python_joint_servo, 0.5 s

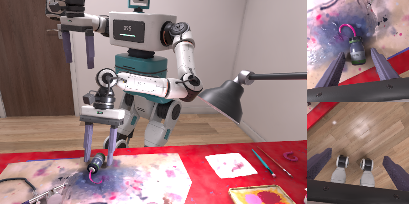R joints 105 7 -82 81 -77 102 -104, 440 17 272, 0 0 -100, 0 -100 0, 128. L joints 49 35 -48 88 38 -92 61, 582 281 24, 31 15 -94, 45 -90 0, 64. Torso joints 306. Camera 931 732 454, -75 -54 -38, -60 80 5
right.servo_j([1.830, 0.130, -1.425, 1.408, -1.341, 1.785, -1.820])
right.gripper.move(0.128)
left.servo_j([0.849, 0.610, -0.839, 1.537, 0.661, -1.608, 1.070])
left.gripper.move(0.064)
torso.move(0.306)

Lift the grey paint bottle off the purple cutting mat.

right.gripper.move(0.052)
left.gripper.move(0.024)
